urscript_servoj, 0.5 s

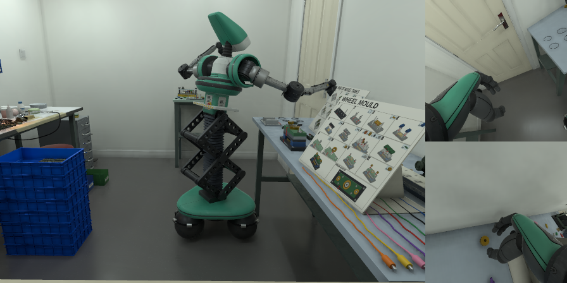R joints 66 40 -41 60 19 -91 79, 636 -476 861, 1 0 -100, 26 -97 0, 38, tips 15 20 125, 23 73 126, 6 74 125, -10 40 66, -21 39 59. L joints 131 106 -79 132 104 -90 15, 335 347 1124, 1 0 -100, -96 26 -1, 36, tips 15 -21 124, 24 -72 125, 6 -73 126, -10 -40 66, -21 -39 60. Torso joints 221. Base. Camera -975 -1560 1164, 50 83 -26, 86 -51 2
servoj([1.1483, 0.6917, -0.7102, 1.0415, 0.3230, -1.5879, 1.3703]) # right
rq_move(154) # right
set_thumb([0.015, 0.020, 0.125]) # right
set_index([0.023, 0.073, 0.126]) # right
set_middle([0.006, 0.074, 0.125]) # right
set_ring([-0.010, 0.040, 0.066]) # right
set_little([-0.021, 0.039, 0.059]) # right
servoj([2.2815, 1.8477, -1.3737, 2.3091, 1.8065, -1.5688, 0.2563]) # left
rq_move(158) # left
set_thumb([0.015, -0.021, 0.124]) # left
set_index([0.024, -0.072, 0.125]) # left
set_middle([0.006, -0.073, 0.126]) # left
set_ring([-0.010, -0.040, 0.066]) # left
set_little([-0.021, -0.039, 0.060]) # left
set_torso([0.221])
set_base([0.000, 0.000, 0.0000])

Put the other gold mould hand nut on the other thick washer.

servoj([1.1439, 0.6330, -0.7209, 0.9114, 0.2916, -1.4858, 1.3889]) # right
set_index([0.023, 0.074, 0.126]) # right
rq_move(160) # left
set_middle([0.006, -0.072, 0.125]) # left
set_ring([-0.010, -0.040, 0.065]) # left
set_base([0.000, 0.000, -0.0001])
